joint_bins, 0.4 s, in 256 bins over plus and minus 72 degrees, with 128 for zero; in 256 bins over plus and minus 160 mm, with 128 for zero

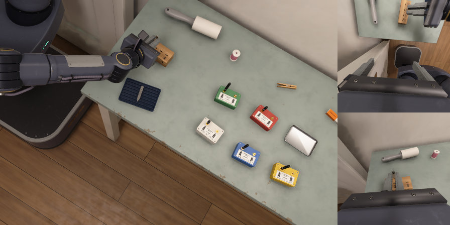R joints -21 60 13 78 47 29 80, 517 236 113, 7 85 -52, 100 -8 0, 8. L joints 1 -6 4 100 -20 87 5, 339 290 277, 0 0 -100, 0 -100 0, 110. Torso joints 451. Camera 760 -273 1147, -7 30 -95, 85 52 10

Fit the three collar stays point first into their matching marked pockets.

131 131 130 128 130 127 124 0 128 128 128 128 128 128 128 255 128
